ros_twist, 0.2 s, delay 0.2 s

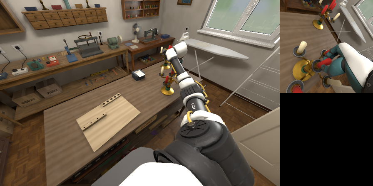R 440 -709 264, -4 0 -100, 50 -87 -2, 12, tips 16 34 124, 20 64 126, 4 60 126, -10 40 66, -21 39 59. Base. Head -37 46. Camera 55 -54 696, 55 -42 -72, -61 -79 0

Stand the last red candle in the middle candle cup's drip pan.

twist: {linear: {x: 0.001, y: -0.001, z: -0.013}, angular: {x: 0.00, y: 0.00, z: 0.00}}
gripper: {position: 0.000}
thumb: {thumb_x: -0.002, thumb_y: 0.005, thumb_z: 0.001}
index: {index_x: 0.000, index_y: 0.000, index_z: 0.000}
middle: {middle_x: -0.004, middle_y: -0.013, middle_z: -0.002}
ring: {ring_x: 0.000, ring_y: 0.000, ring_z: 0.000}
little: {little_x: 0.000, little_y: 0.000, little_z: 0.000}
cmd_vel: {linear: {x: 0.000, y: 0.000}, angular: {z: 0.00}}
head: {pan: 0.00, tilt: 0.00}
